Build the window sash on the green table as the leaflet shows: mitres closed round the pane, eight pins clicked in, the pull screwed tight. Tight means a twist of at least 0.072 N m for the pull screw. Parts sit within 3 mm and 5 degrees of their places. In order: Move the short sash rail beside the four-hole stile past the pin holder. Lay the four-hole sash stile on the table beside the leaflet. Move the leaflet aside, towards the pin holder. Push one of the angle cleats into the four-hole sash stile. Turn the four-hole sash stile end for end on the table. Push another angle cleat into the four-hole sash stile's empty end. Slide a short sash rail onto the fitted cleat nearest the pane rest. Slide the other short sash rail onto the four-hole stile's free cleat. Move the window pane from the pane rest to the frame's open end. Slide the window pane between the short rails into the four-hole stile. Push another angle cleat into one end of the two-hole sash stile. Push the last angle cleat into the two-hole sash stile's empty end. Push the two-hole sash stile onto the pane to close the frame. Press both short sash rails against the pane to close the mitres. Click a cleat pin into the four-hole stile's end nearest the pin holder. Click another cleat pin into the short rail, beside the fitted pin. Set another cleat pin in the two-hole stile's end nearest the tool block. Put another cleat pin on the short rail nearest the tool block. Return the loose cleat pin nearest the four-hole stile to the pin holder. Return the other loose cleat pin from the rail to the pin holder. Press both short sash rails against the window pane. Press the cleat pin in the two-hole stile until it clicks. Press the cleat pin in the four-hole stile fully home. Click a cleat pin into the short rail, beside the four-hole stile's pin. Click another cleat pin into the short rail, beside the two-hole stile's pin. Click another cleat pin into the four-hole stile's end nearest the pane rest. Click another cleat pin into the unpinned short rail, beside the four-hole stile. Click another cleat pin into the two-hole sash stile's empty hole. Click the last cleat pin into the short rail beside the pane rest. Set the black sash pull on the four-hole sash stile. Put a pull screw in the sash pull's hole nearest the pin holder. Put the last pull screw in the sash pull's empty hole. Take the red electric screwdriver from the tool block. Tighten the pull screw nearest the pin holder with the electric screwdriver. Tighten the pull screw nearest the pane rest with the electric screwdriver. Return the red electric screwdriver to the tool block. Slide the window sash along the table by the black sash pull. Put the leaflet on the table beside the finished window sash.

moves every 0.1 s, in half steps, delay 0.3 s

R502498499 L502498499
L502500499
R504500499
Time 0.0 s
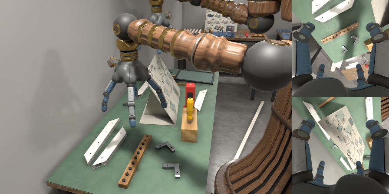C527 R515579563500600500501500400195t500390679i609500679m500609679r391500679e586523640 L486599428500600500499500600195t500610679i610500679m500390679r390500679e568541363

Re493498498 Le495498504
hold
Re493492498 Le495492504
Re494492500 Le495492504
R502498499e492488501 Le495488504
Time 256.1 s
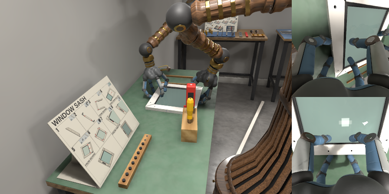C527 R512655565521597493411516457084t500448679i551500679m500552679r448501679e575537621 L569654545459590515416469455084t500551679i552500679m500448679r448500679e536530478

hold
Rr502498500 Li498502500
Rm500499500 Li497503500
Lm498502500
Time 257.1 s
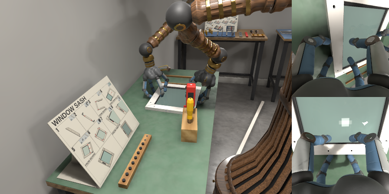C527 R512655565521597493411516457084t500448679i551500679m500552679r448500679e575537621 L567653546460590514416470455085t500551679i554498679m501447679r448500679e536529477

Rr503498499 Li494505499
R502496498 L498498500m495504500
R498482500500500500500 L506496496i493505498m495504499
R494464502 L514490493500500498500m495504499
R502440506498500502500 L510468495497500488500i494504499
R519426513496500506500r499501500e517448547 L498446496493500480500i498501500m501499500
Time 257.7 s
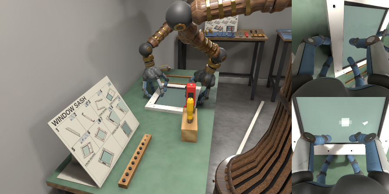C527 R512654565521597493411516457084t500448679i551500679m500552679r448500679e575537621 L567653546460590515416470455084t500551679i553500679m501448679r448500679e536529477

R550448535493502510500m499500500e541444578 L477442487494502474500i503497501m503498500
R580480553487504517500e575464609 L458450477500502472500i504496501
R592494562483504519500r499501500e602486622 L438466464504502474500i504497501
R596496564481502519500e618500617 L421486451510504475500
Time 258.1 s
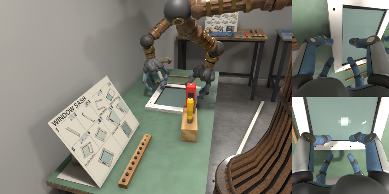C527 R514642568517598491411512456083t500448679i551500679m500551679r450499679e577529628 L567646545469594512413477456082t500551679i547504678m498450678r448500679e534522473

R594496564483502519500e627502606 L408496442514504475500
R592498558483502519500e630506592 L406500436514502475500
R583496551485502517500e623506574 L408500436515502477500
R565498540489502513500e595504550 L414500443515502479500
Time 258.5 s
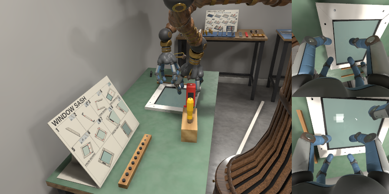C527 R534640582502598479410493458083t500448679i551500679m500551679r449500679e599522654 L552640537488598517409496458083t500551679i551500679m500449678r448500679e531508452

R546498527491502509500 L419498449515502483500e515520417
R527500514494502504500 L433500458513502485500e518562407
L452502465509502487500e517568425
L473500478506502494500e511544457
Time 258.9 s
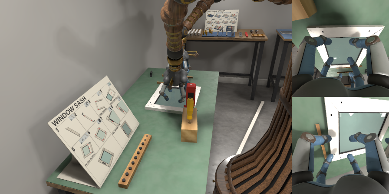C527 R549639592489595470411477461083t500448679i551500679m500551679r449500679e625522671 L533640525505596527410515460083t500551679i551500679m500449678r448500679e534501431

L491498491502500498500e503518488
L504500500
hold
hold
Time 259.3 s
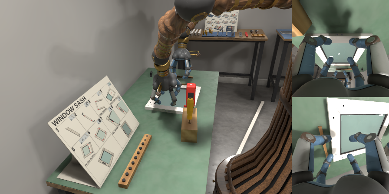C527 R551640593488594468411476462083t500448679i551500679m500551679r449500679e631522673 L524640519512594533411525462083t500551679i551500679m500449678r448500679e537511415

hold
hold
hold
R502522496 L504522500
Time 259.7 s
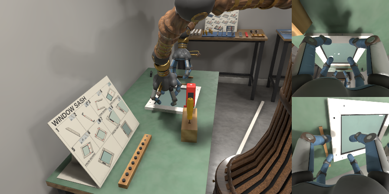C527 R551640593488594468411476462083t500448679i551500679m500551679r449500679e631523673 L524640519512594532411525462083t500551679i551500679m500449678r448500679e537511415

R502546494500498500500 L506546500500500502500
R502554494 L506554500e495538518
R502550494 L504550500
R501534492 L504534502
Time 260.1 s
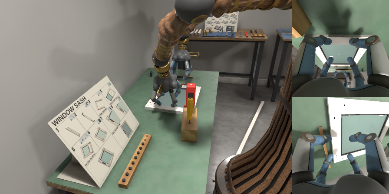C527 R551643593488594468411476462083t500448679i551500679m500551679r449500679e631524673 L525644519512594532411525462083t500551679i551500679m500449678r448500679e537513416

R499518492 L506516504e502534502
R501506488 L506506506e504528496
R499502488 L504502508e502526502
R499500492 Le502516500
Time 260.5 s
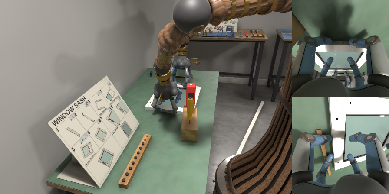C527 R551653592489594468411476461083t500448679i551500679m500551679r449500679e629532671 L525653520512594532411524462083t500551679i551500679m500449678r448500679e537520418

L502500502
hold
hold
R500498494 L504498502
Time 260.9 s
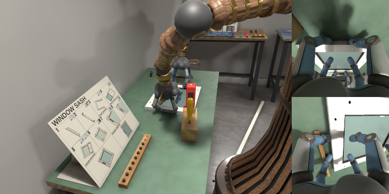C527 R551654590489594468411476461084t500448679i551500679m500551679r448499679e628533670 L526654521512594532411524462083t500552679i552501679m500449678r448500679e537524418

R499498492r501502500 L504498504500500500500i500499500
hold
Rt500502500 Li499498500
Rr502502500
hold
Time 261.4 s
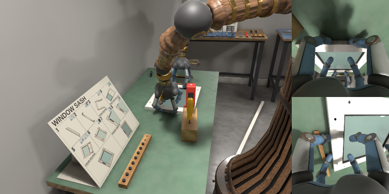C527 R551654590489594468411476461084t500447679i551500679m500551679r447499679e627533670 L526654522511594532411524462084t500552679i552501679m500449678r448500679e537524418

Rt500501500i497500500m500497500r500501500 L504498498i499498500
R504492504t500499500i492500500m500491500 L499492490
R507480512i488500500m500488500e506486506 L497480484i498497499
R507458514i488500500m500487500e509468509 L497454482i499499500
R507440514500502500500i488500500m500488500e511458511 L497434482i500501500
R511444543504510496500t500504499i497500498m500496498r506500499e521454515 L490430465
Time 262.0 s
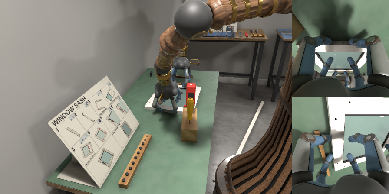C527 R551653591489594468411476461079t500447679i547500679m500546679r448500679e628533670 L525653521512594532411524462083t500552679i552499679m500449678r448500679e537524417

R513460575505518490500t500511497i491500495m500491495r515500496e531462516 L483438445
R516478597507526488500t500504500i496500500m500497500r504500500e537470516 L481452445
R517490609507530488500t500506501i500500502m500499502r505500501e535468514 L487470455
R517492617509530487500t500508502i501500503r507500502 L494486474
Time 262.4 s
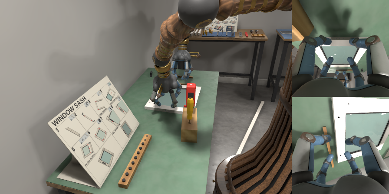C527 R553642599489595470409478466066t500449678i535500678m500534678r450500678e632524673 L523639514511594532411523462083t500552679i551500679m500449678r448500679e539515410

R517492617511530487500t500511501i499500501m500500501r510500501
R519492615511532489500t500509500i499500500m500499500e529478508
R519492615511532489500t500505497i490500496m500491496r508500496e518478505
R519492615511532489500t500502500i499500500m501500500r502500500e514478503
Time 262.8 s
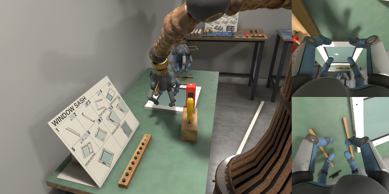C527 R556639624492597478402489486053t500459679i533500679m500532679r460500679e641516677 L521634507511594532411524462083t500552679i551500679m500449678r448500679e543510402

R517490615511532491500t500502499i498500499m500498499r503500499e514484503 L502498498
R519490613512532493500t500507498i493500497m500492497r509500497e510484501
R519490611512532493500t500501501i503500501m500502501r500500501e508488501
R517492605512528493500t500501500i499500500m500499500r501500500e500494500
